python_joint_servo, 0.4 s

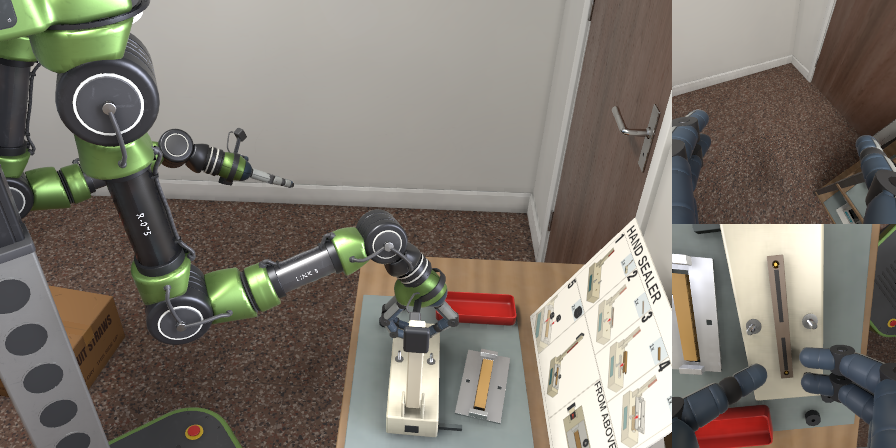R joints 16 -2 106 -16 -68 -155, 481 -363 97, -1 1 -100, -77 64 2, 26, tips 0 -22 129, 12 21 130, -12 21 130. L joints -1 -29 122 39 -38 69, 470 206 157, 78 26 -57, 31 -95 0, 126, tips 0 75 145, 12 -74 147, -12 -74 147. Torso joints 669. Base. Camera -88 -1039 1010, 41 69 -60, 84 -54 -3
right.servo_j([0.276, -0.043, 1.858, -0.281, -1.192, -2.701])
right.gripper.move(0.026)
right.move_thumb(0.000, -0.022, 0.129)
right.move_index(0.012, 0.021, 0.130)
right.move_middle(-0.012, 0.021, 0.130)
left.servo_j([-0.026, -0.510, 2.131, 0.686, -0.670, 1.211])
left.gripper.move(0.126)
left.move_thumb(0.000, 0.075, 0.145)
left.move_index(0.012, -0.074, 0.147)
left.move_middle(-0.012, -0.074, 0.147)
torso.move(0.669)
base.move(0.000, 0.000, 0.000)

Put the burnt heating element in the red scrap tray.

right.servo_j([0.277, -0.044, 1.805, -0.284, -1.150, -2.689])
right.gripper.move(0.018)
right.move_thumb(0.000, -0.015, 0.126)
right.move_index(0.012, 0.016, 0.128)
right.move_middle(-0.012, 0.016, 0.128)
left.servo_j([-0.026, -0.510, 2.131, 0.685, -0.669, 1.212])
